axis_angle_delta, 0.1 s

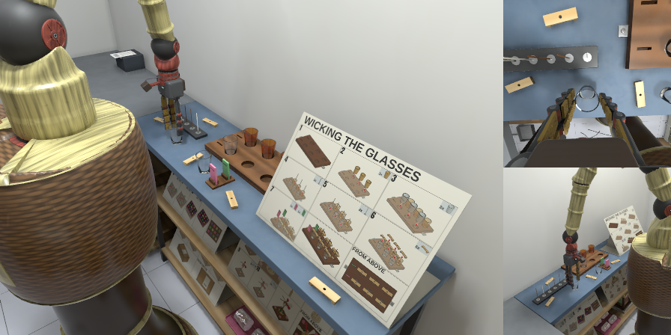R 478 153 63, 0 0 -100, -27 -96 0, 52. Camera -273 -730 666, 66 49 -57, 60 -80 1

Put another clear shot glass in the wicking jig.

position: 0.0 0.0 0.0; gripper: 4.4
